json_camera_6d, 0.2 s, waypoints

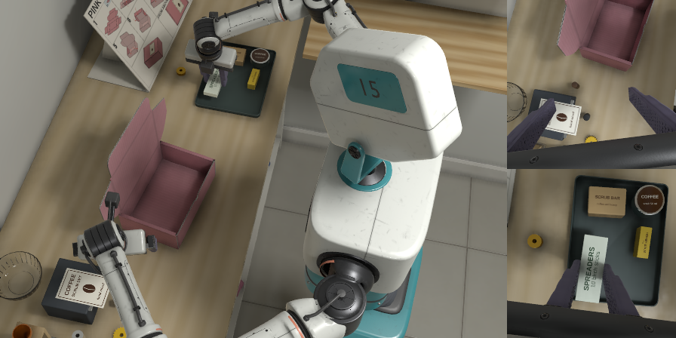R -107 -254 1951, 3 31 95, 96 24 -11, 39. L -289 175 1510, -6 18 98, 99 -9 8, 128. Base. Camera 2399, 2 -53 -85
{"right": {"position": [-0.107, -0.254, 1.951], "rotation": [0.266, -0.918, 0.295, 0.963, 0.242, -0.115], "gripper": 0.039}, "left": {"position": [-0.289, 0.175, 1.510], "rotation": [-0.101, -0.980, 0.171, 0.993, -0.088, 0.081], "gripper": 0.128}, "base": [0.000, 0.000, 0.000]}

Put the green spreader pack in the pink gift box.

{"right": {"position": [-0.119, -0.230, 1.909], "rotation": [0.123, -0.943, 0.308, 0.992, 0.117, -0.036], "gripper": 0.035}, "left": {"position": [-0.289, 0.176, 1.510], "rotation": [-0.101, -0.980, 0.171, 0.993, -0.088, 0.081], "gripper": 0.128}, "base": [0.000, 0.000, 0.000]}
